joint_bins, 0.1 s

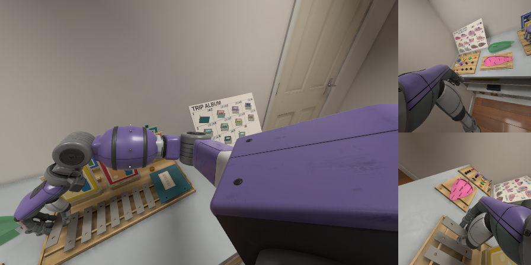R joints 90 43 -57 99 76 -65 -9, 557 -99 77, 2 2 -100, 56 83 3, 18, tips 15 29 125, 22 62 126, 4 63 125, -12 58 122. L joints 98 119 -23 125 117 -84 20, 290 380 362, 0 0 -100, -100 0 0, 96, tips 15 12 123, 21 -106 124, 4 -106 125, -13 -107 122. Torso joints 379. Base. Head -65 30. Camera 140 -82 463, 36 -79 -50, -91 -42 0

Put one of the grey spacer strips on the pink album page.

122 148 130 145 136 134 128 9 128 128 128 128 128 128 128 128 128 128 128 128 128 128 128 128 128 128 128 255 128 128 128 128 128 128 128 128 128 128 128 128 128 128 128 128 128 128
